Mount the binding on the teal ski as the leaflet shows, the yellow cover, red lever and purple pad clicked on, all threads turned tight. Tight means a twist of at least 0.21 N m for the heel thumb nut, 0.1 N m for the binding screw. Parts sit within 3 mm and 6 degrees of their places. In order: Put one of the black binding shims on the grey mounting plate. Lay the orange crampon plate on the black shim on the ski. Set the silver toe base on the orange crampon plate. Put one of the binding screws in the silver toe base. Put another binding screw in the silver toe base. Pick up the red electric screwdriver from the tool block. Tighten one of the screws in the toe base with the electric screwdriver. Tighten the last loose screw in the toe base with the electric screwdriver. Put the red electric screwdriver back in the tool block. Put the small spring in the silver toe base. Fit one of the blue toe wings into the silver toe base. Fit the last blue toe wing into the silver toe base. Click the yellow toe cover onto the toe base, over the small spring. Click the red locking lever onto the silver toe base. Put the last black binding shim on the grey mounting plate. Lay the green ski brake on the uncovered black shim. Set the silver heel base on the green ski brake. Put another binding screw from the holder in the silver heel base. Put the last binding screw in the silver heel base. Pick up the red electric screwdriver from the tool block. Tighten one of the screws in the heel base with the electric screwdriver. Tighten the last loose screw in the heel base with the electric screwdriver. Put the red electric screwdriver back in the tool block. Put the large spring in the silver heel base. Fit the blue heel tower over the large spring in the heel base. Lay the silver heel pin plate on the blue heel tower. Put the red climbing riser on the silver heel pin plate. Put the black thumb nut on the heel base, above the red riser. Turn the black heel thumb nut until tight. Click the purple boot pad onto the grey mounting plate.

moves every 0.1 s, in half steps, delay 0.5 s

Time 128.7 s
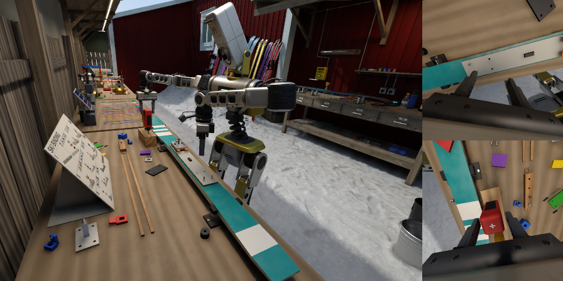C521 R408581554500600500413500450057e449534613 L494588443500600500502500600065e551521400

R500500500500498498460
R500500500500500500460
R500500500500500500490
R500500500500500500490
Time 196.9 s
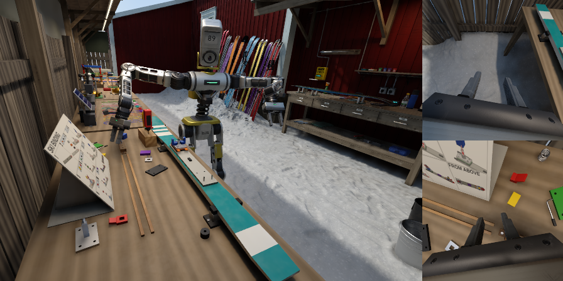C521 R375608502476591467419500558038e375520582 L593575511510576436401500484050e619526611

R472506502500524500500
R486504500500512500500
hold
hold
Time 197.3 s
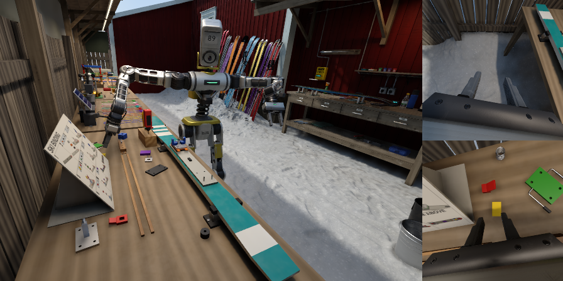C521 R360613503463591484460500592038e376524572 L593575511510576436401500484050e619526611

hold
R500510498
R499524496
R501542496
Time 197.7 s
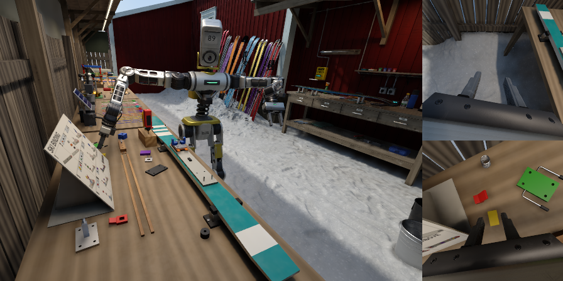C521 R356614503461591489472500596038e376525570 L593575511510576436401500484050e619526611

R501552496
R500546498
R500532500
R500516502
hold
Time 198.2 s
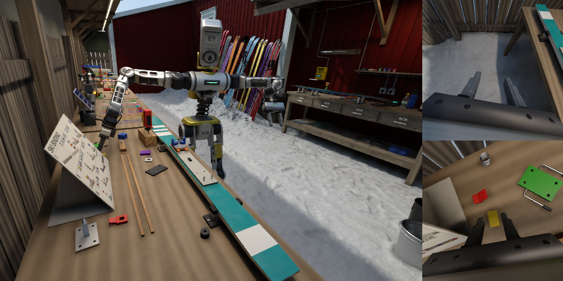C521 R356618503461591488471500596038e377526569 L593575511510576436401500484050e619526611

hold
R500500500500500500462
hold
hold
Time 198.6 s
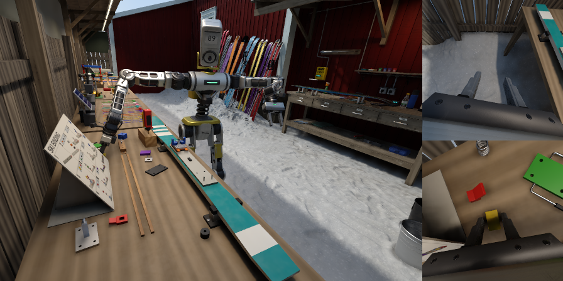C521 R356627502461591489471500596038e378529563 L593575511510576436401500484050e619526611

hold
hold
hold
R502492500 L497496510504498501500
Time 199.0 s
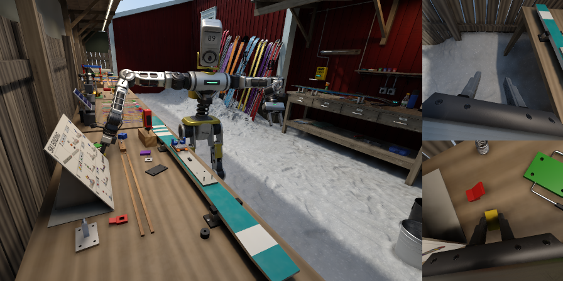C521 R356627503461591488471500596025e379529563 L593575511510576436401500484050e619526611

R508482499 L495492525508496501500
R538466501500498500500e491494523 L491490552516492502500
R573452503500496500500 L486492578527488507500
R601444503500496500500 L481496605540484511500
R615442501500496500500 L478500624548480514500
R623444500500494500500 L473502635552478515500
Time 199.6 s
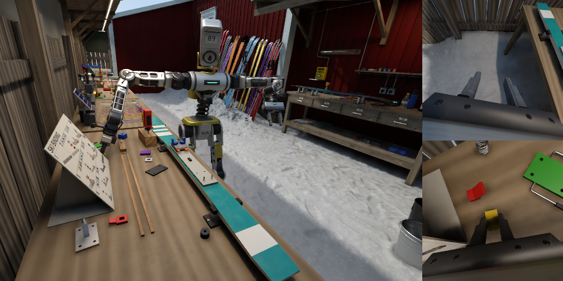C521 R356626502461591489471500596025e378529563 L593574512510578438401500483050e619526611

R623446502500494500500 L473502635553478517500
R626450504500494500500 L475500618544482516500e506488531
R626452504502494500500 L478500596534486514500
R625454502502494500500 L485502569523490509500
